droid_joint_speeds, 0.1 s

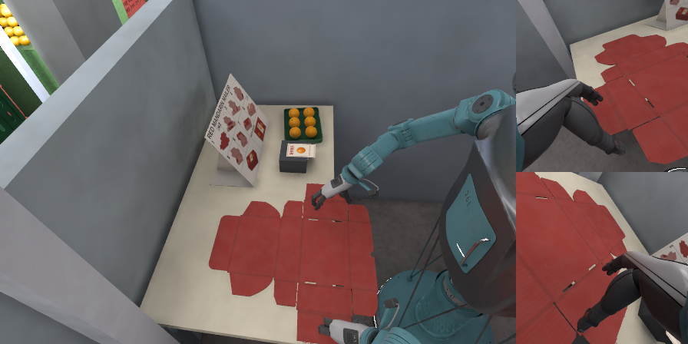R joints 40 34 -48 119 23 -89 41, 469 -153 57, -7 -9 -99, 98 21 -8, 96, tips 15 -12 123, 21 106 124, 4 107 125. L joints 15 54 -18 121 52 -64 49, 437 239 62, -13 -44 -89, -99 -4 17, 90, tips 15 6 124, 21 -99 126, 4 -99 125. Torso joints 278. Base. Camera 543 503 952, 18 -65 -74, -98 -16 -10

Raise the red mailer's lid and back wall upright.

[0.00, 0.14, -0.21, 0.18, 0.43, 0.57, -0.88, 0.00, 0.000, 0.000, 0.000, 0.000, 0.000, 0.000, 0.000, 0.000, 0.000, 0.35, -0.36, 0.10, -0.93, 0.81, 0.18, -0.21, 0.17, 0.001, 0.061, 0.006, 0.000, -0.040, -0.003, 0.010, -0.084, 0.000, 0.000, 0.000, 0.000, 0.00]
